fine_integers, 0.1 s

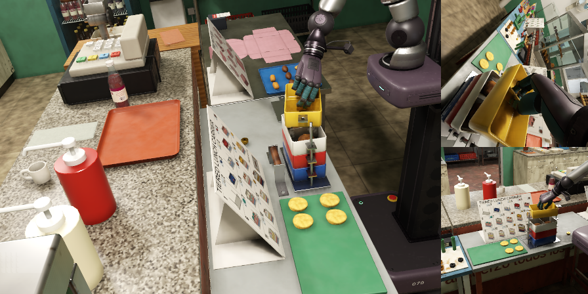R 437 174 251, 39 -6 -92, 15 99 0, 0, tips 15 45 123, 24 58 125, 3 56 124, -10 41 57, -22 41 51. Base. Camera 688 1254 872, 1 -83 -56, -99 7 -13
43743,17437,25053,1992,27323,-432,0,1540,4524,12318,2405,5761,12489,314,5649,12438,-976,4149,5693,-2185,4125,5105,0,0,0

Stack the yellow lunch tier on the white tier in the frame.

43687,17554,25410,1082,27383,-258,0,1885,7469,10629,2091,4215,11795,473,4244,11710,-977,4241,5600,-2154,4136,5072,-14,-3,1
